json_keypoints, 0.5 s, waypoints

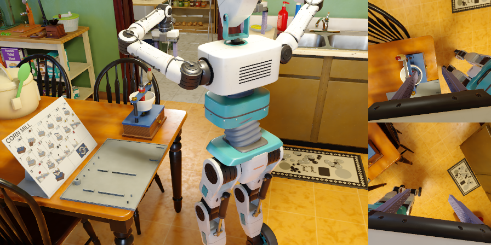R 364 -355 1215, 0 0 -100, 0 -100 0, 128. L 454 130 1126, 0 0 -100, -73 -68 0, 80. Base. Camera -1070 916 1732, 76 -43 -49, -51 -86 -3
{"right": {"points": [363.9, -355.1, 1335.2, 364.1, -281.1, 1215.2, 364.0, -429.1, 1215.2]}, "left": {"points": [453.8, 129.8, 1246.1, 417.5, 95.7, 1126.1, 490.2, 163.8, 1126.1]}, "base": [0.0, 0.0, 0.000]}

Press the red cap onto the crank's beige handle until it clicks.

{"right": {"points": [364.1, -355.1, 1335.1, 364.3, -281.1, 1215.1, 364.1, -429.1, 1215.1]}, "left": {"points": [533.1, 149.4, 1233.3, 511.9, 135.1, 1113.4, 548.6, 169.5, 1113.4]}, "base": [0.1, 0.0, 0.000]}
